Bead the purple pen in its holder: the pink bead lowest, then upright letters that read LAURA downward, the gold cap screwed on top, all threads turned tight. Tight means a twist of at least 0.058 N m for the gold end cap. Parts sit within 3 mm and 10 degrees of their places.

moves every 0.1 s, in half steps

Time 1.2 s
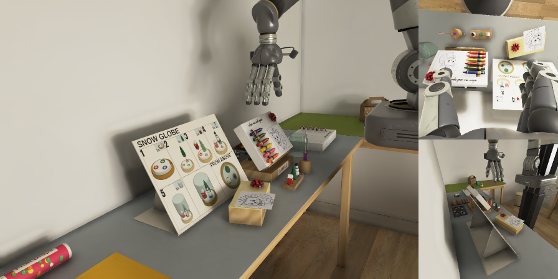C516 R553546543500600500444500417152t500408676i530590678m500590678r470590678e629432498

hold
E491500
E470501
E438503
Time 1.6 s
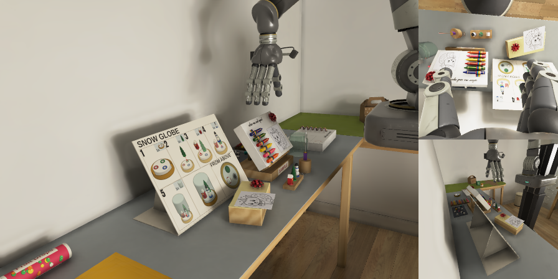C516 R553546543500600500444500417152t500408676i530590678m500590678r470590678e629432498

E405504
E378505
E360506
E354506
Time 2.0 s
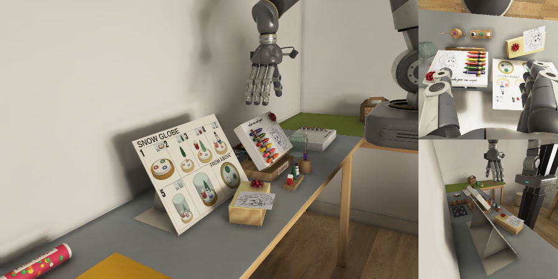C516 R553546543500600500444500417152t500408676i530590678m500590678r470590678e629432498

E360506
E378505
E406504
E441503
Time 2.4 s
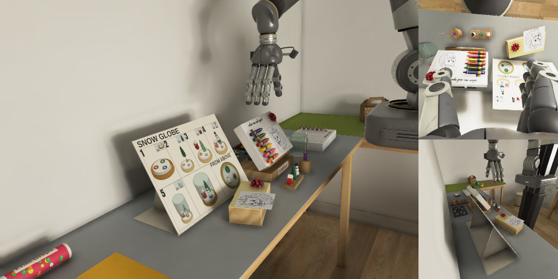C516 R553546543500600500444500417152t500408676i530590678m500590678r470590678e629432498

hold
hold
hold
hold
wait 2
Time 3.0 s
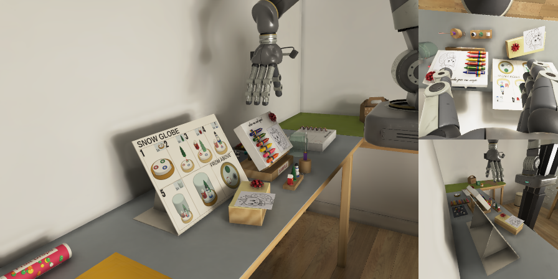C516 R553546543500600500444500417152t500408676i530590678m500590678r470590678e629432498

hold
E512500
E537501
E570503
E603505
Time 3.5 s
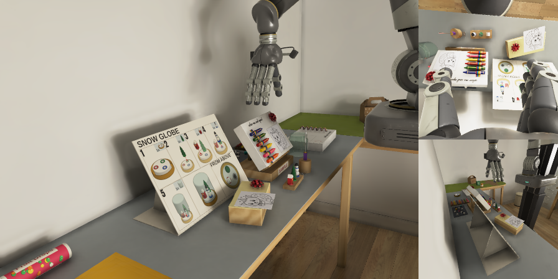C516 R553546543500600500444500417152t500408676i530590678m500590678r470590678e629432498

E627506
E641507
E641507
E629506
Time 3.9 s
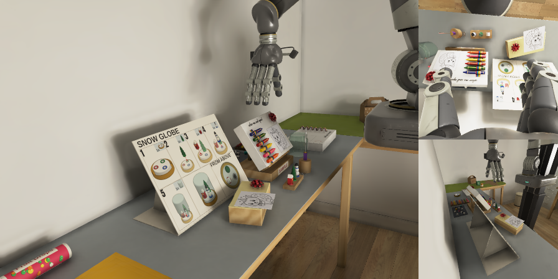C516 R553546543500600500444500417152t500408676i530590678m500590678r470590678e629432498

E605505
E571503
hold
hold
